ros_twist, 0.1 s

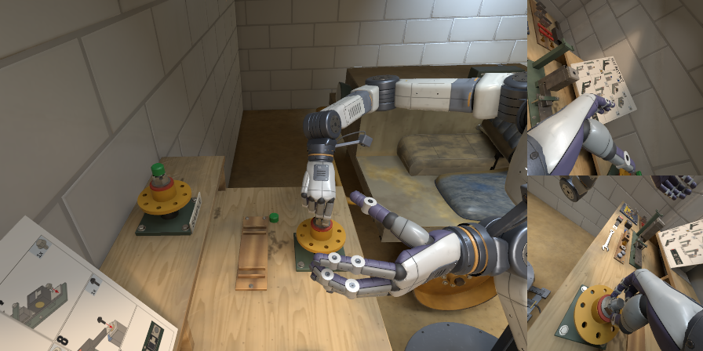R 534 -90 126, 0 1 -100, 13 99 1, 13, tips 3 27 123, 18 65 125, 6 45 63, -10 42 56, -22 42 51. L 566 207 370, 86 -49 15, -51 -85 14, 96, tips 15 12 123, 21 -106 124, 4 -106 125, -13 -107 122, -28 -104 102. Base. Camera 647 511 658, 4 -83 -56, -100 -2 -4

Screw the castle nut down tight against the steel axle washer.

right_twist: {linear: {x: 0.002, y: -0.005, z: 0.055}, angular: {x: 0.00, y: 0.00, z: 0.00}}
right_gripper: {position: 0.017}
right_thumb: {thumb_x: -0.007, thumb_y: -0.019, thumb_z: 0.001}
right_index: {index_x: -0.003, index_y: 0.024, index_z: 0.003}
right_middle: {middle_x: 0.000, middle_y: 0.000, middle_z: 0.000}
right_ring: {ring_x: 0.000, ring_y: 0.000, ring_z: 0.000}
right_little: {little_x: 0.000, little_y: 0.000, little_z: 0.000}
left_twist: {linear: {x: 0.000, y: 0.000, z: 0.000}, angular: {x: 0.00, y: 0.00, z: 0.00}}
left_gripper: {position: 0.096}
left_thumb: {thumb_x: 0.000, thumb_y: 0.000, thumb_z: 0.000}
left_index: {index_x: 0.000, index_y: 0.000, index_z: 0.000}
left_middle: {middle_x: 0.000, middle_y: 0.000, middle_z: 0.000}
left_ring: {ring_x: 0.000, ring_y: 0.000, ring_z: 0.000}
left_little: {little_x: 0.000, little_y: 0.000, little_z: 0.000}
cmd_vel: {linear: {x: 0.000, y: 0.000}, angular: {z: 0.00}}
